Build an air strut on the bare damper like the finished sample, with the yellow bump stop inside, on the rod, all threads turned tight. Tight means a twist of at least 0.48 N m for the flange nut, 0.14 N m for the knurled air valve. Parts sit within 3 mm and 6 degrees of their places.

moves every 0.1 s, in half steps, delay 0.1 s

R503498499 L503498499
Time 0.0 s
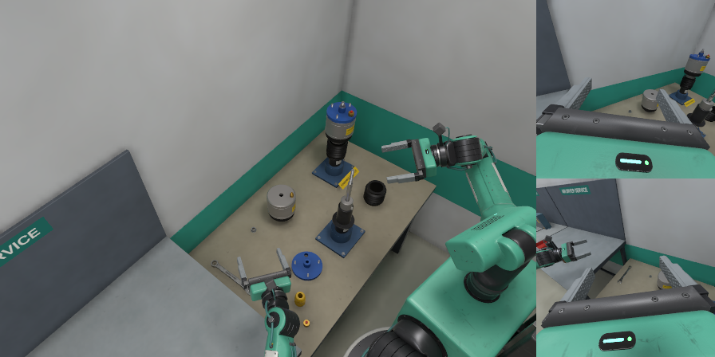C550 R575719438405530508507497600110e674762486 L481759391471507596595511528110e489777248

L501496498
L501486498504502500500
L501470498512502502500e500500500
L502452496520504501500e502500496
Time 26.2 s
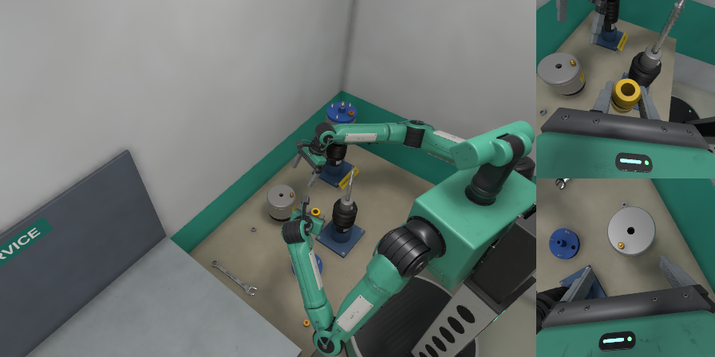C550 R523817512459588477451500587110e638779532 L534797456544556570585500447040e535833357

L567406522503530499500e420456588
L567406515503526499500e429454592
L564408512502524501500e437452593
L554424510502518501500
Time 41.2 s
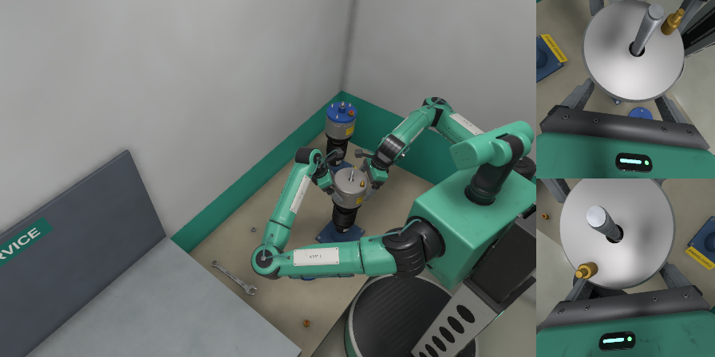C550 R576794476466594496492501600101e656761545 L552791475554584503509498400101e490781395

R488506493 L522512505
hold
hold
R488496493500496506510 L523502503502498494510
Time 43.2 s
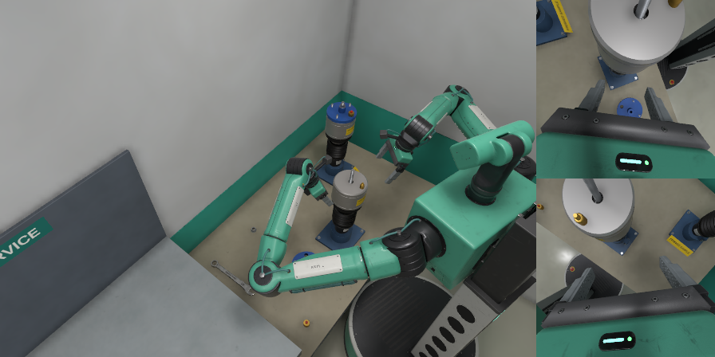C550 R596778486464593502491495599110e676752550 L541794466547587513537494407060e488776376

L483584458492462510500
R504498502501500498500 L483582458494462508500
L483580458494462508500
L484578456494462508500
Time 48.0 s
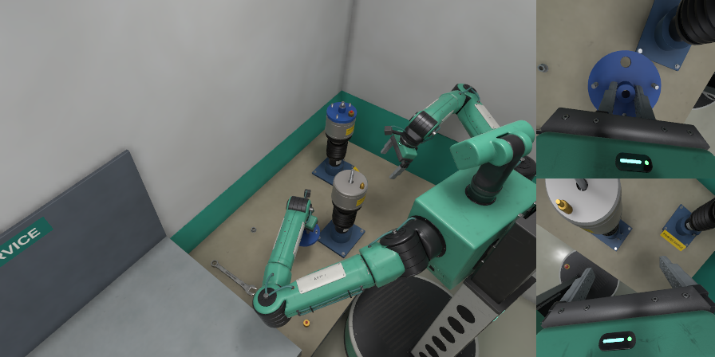C550 R600777490466594504492493599110e681751551 L521832461514597521585500448029e491779360

L505422554500538500500
L508424553502538501500
L509424551502538501500
L510424548500538500500
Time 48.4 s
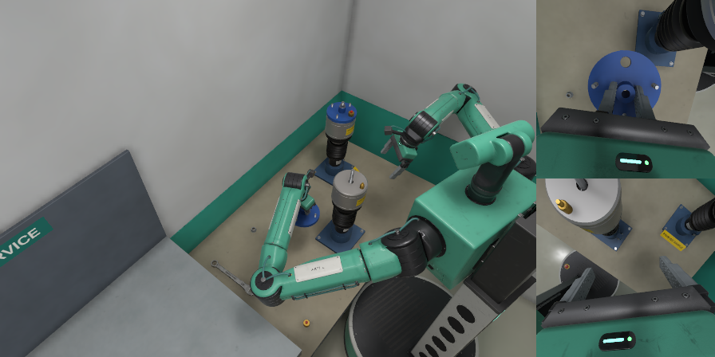C550 R600778490466594504492493599110e681751551 L521818471519597517570499428029e489780376

L513426547500538500500
L516430546500538500500
L517432542502538501500
L518432540502538501500e502466572
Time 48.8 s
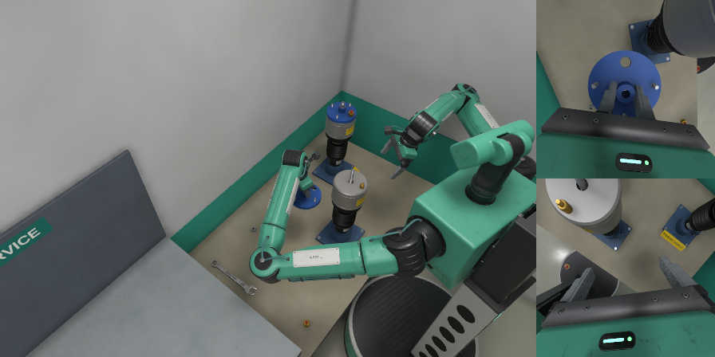C550 R600777490466594504492493599110e681751551 L524801483523597510543499410029e489777392

L521434537500538500500e500448567
L522436535500538500500e499430560
L524436532500538500500e501424555
L526438531502538501500e505426550
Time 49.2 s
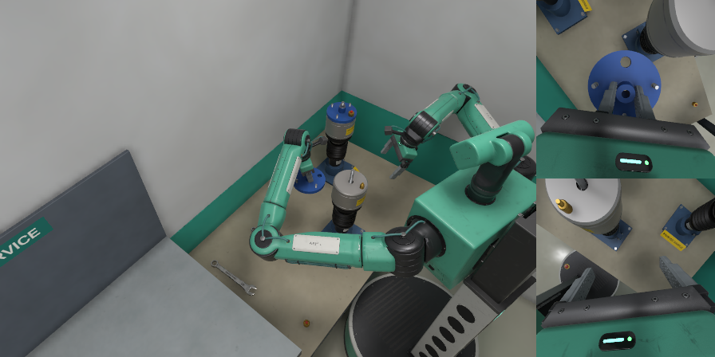C550 R600778490466594504492493599110e681751551 L528788491525597504516500401029e489767406

L528440527502538501500e508426547
Re504502502 L531444524500538500500e513426547
L535446521500538500500e517438548
L538446518500538500500e520438545
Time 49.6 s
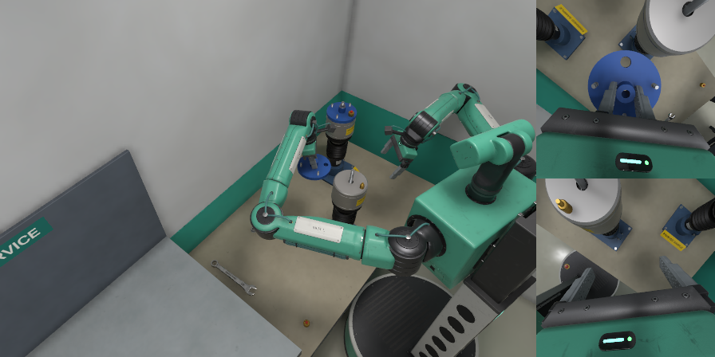C550 R600778490466594504492493599110e681751551 L533776497525597497488500401029e490751416

L539448514500538500500e522434542
L543452512500538500500e523438538
L547454507500538500500e526440537
L552458500500538500500e525448532
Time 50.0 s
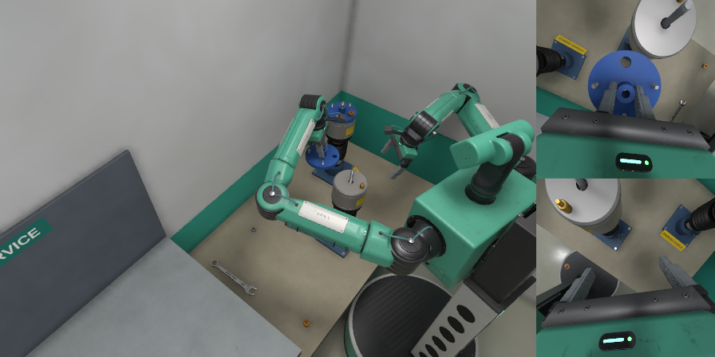C550 R600777490466594504492493599110e681751551 L541766501523597490461500408029e494738424

L555460497500538500500e528446531
L563464490500538500500e529448529
L568470483500538500500e527464529
L562476481500532500500e521482526
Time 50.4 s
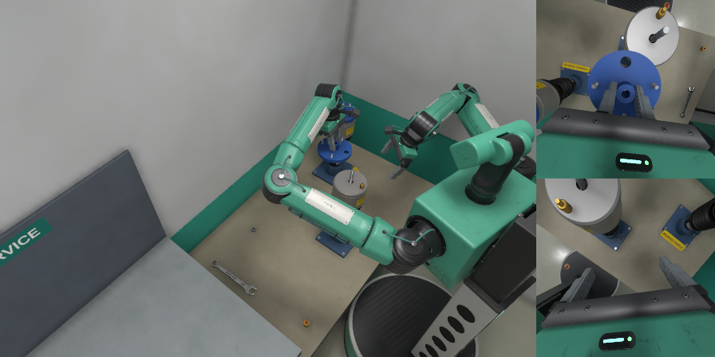C550 R600777490466594504492493599110e681751551 L553759501519597484437500422029e500726430

L551482482500522500500e517492522
L529490488500512500500e508496512
Le502502505
L502496496
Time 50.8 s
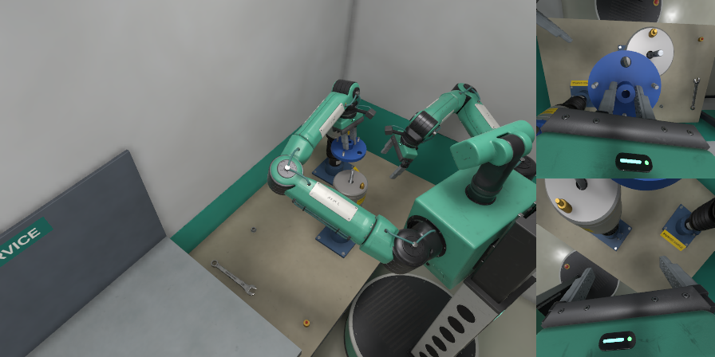C550 R601777490466594504492493599110e681751551 L563756497516597481424500435029e503723434

hold
hold
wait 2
L500494496
hold
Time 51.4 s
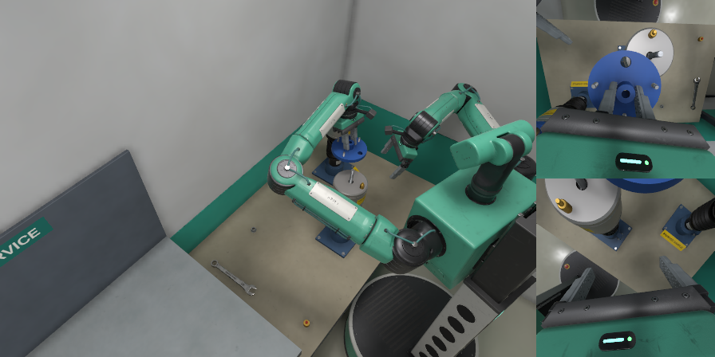C550 R601777490466594504492493599110e681751551 L564756497516597481424500435029e503723435

hold
hold
L503492471501498498500
L504490443
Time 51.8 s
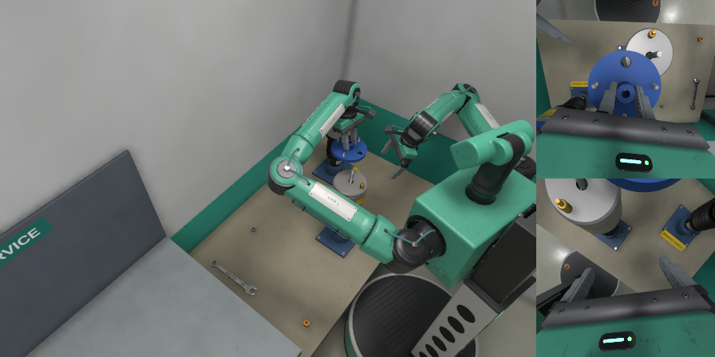C550 R601777490466594504492493599110e681751551 L563756497516597481424500435029e503723434

L503486425501498498500e474496452
L503486425e475494451
L504490434500498500500e479498457
L504496445500498500500e484502465
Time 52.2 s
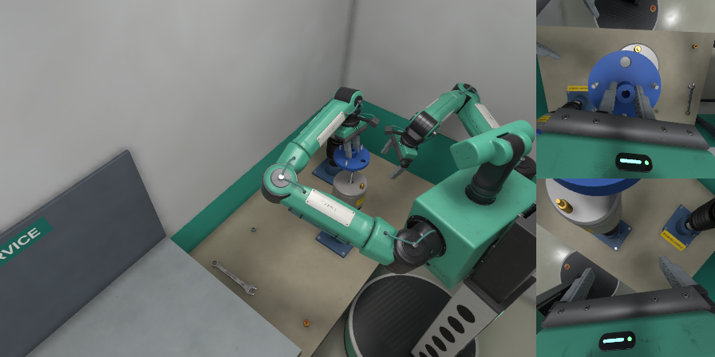C550 R601777490466594504492493599110e681751551 L564755486517597482425501434029e498723425

L504502460e486506472
L502506475e490508483
L501510487e494508493
L502512494e496508498
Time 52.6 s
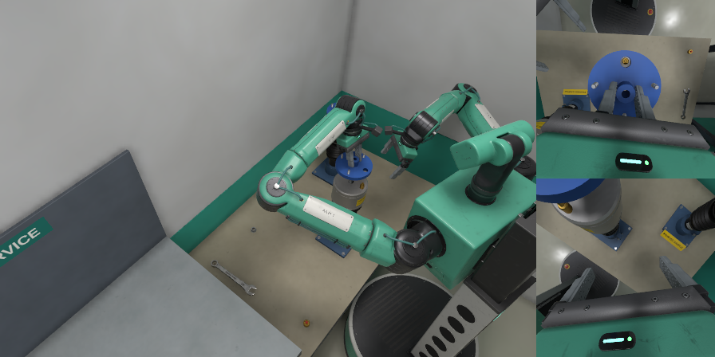C550 R601777490466594504492493599110e681751551 L565756475518597482426501433029e495724419

L503512499e497508501
L503512499
L501510498
L501508498
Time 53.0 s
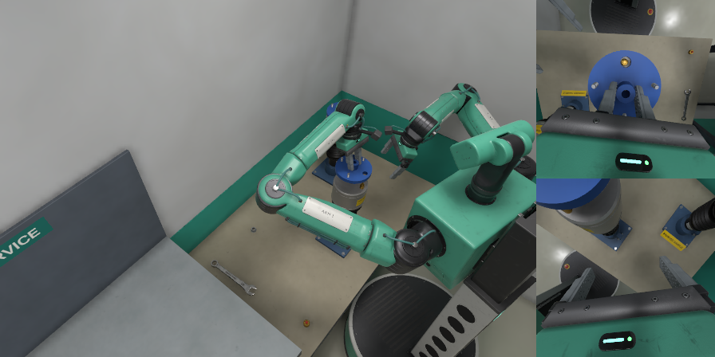C550 R600778490466594504492493599110e681751551 L565759475518597482426501433029e494725418

L501504498
hold
hold
hold
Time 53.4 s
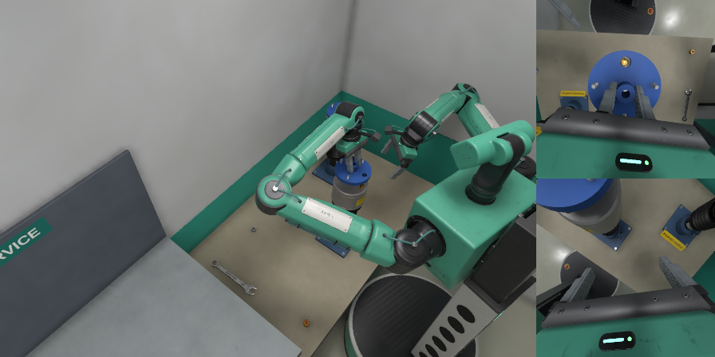C550 R600777490466594504492493599110e681751551 L564761475518597482426501433029e494726418

L503514497
L503534497
L501542498
L501536498
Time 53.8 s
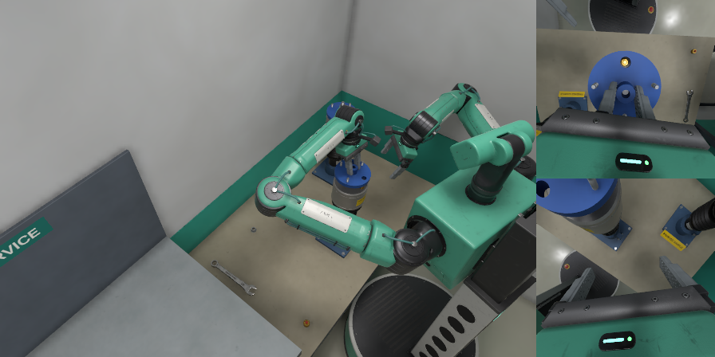C550 R601777490466594504492493599110e681751551 L565765475517597482426501433029e494728418

L502530496
L503522497500502500500e496510498
L503520499500504500500e499506502
L503516499500504500500
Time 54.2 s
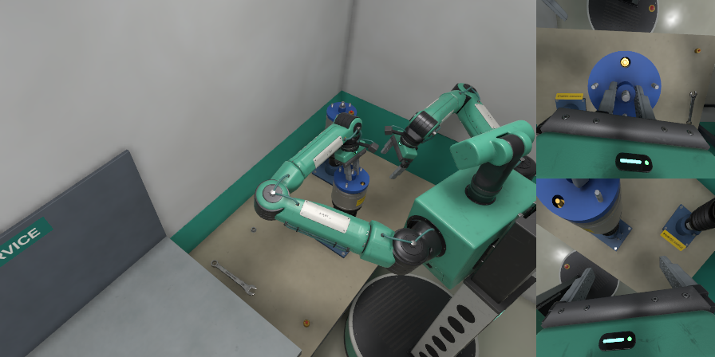C550 R600778490466594504492493599110e681751551 L564773475518597482425501434029e493732418

L503508499
hold
hold
L502502496500500500517
hold
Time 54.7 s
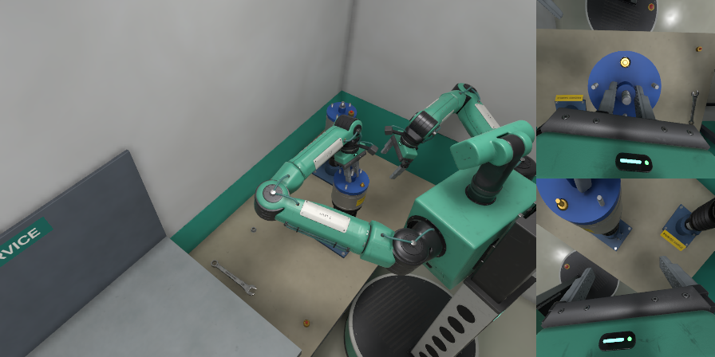C550 R601777490466594504492493599110e681751551 L565775475517597481424501435029e493733419

hold
hold
R503494499 L502494501
R514474502497502497500 L499472502
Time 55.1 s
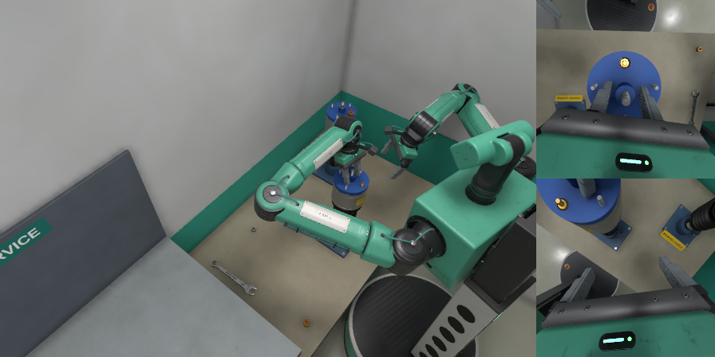C550 R601777490466594504492493599110e681751551 L565776474517597481424501435046e493733418

R531450504497504492500 L498446504
R550432504502502494500 L495430507
R563426500509500499500 L487434510502498501500
R559436499510498502500 L468464515508490506500e500480485
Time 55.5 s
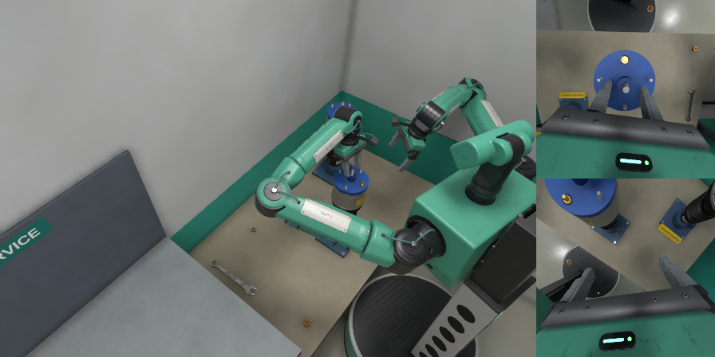C550 R608767491469595505493493600110e685745551 L563765476517597482424501435046e494729419

R545452497507498503500 L449502518513482510500e490494468
R523474497 L432532521517474511500
R507490499 L423548522519470512494
L418560520519468512500
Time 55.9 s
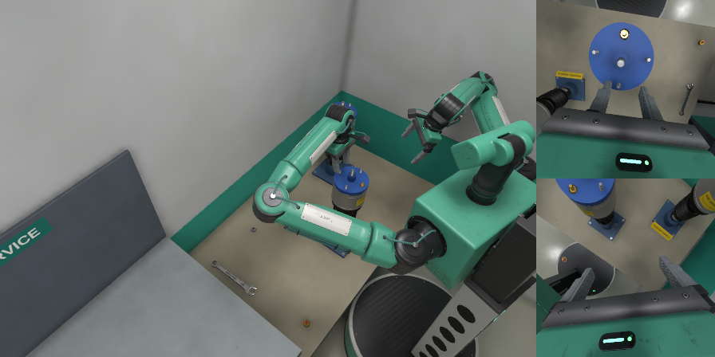C550 R616759491467594509493488599110e691738550 L554765480514599491432503426046e492728413

L419566518518466510500
L420572514515464506500
L420574514512464503500
L419576512510466502500e489534459
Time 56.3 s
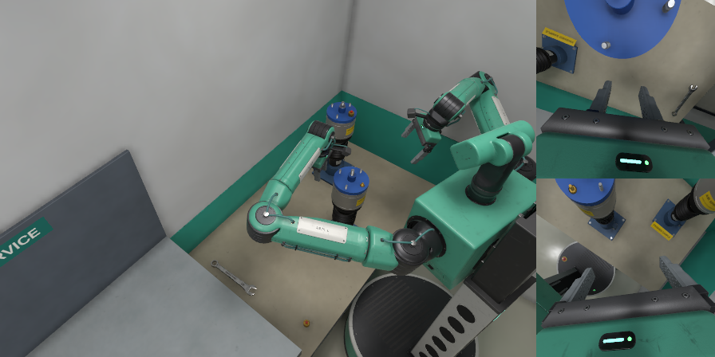C550 R616759491467594509493488599110e692738550 L534781484507600507455509411043e487736402

L422578510508466501500
L423580509506466502500
L424582509504466502500
L424582509506466500500
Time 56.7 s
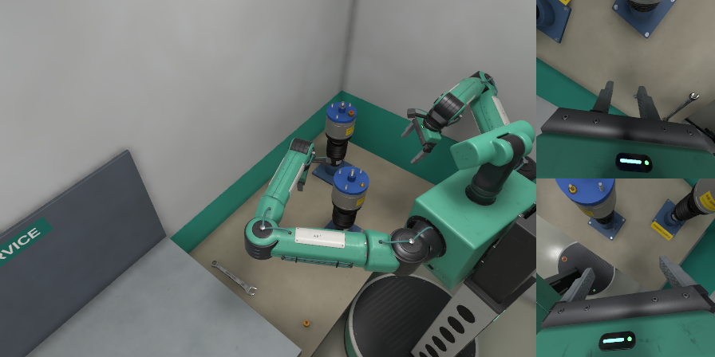C550 R615759491467594509493488599110e692738550 L517798487504599513479513403040e485743393

L428582507506466500500
L427584504504466502500
L429584503504466502500e500526496
L431586504504466502500
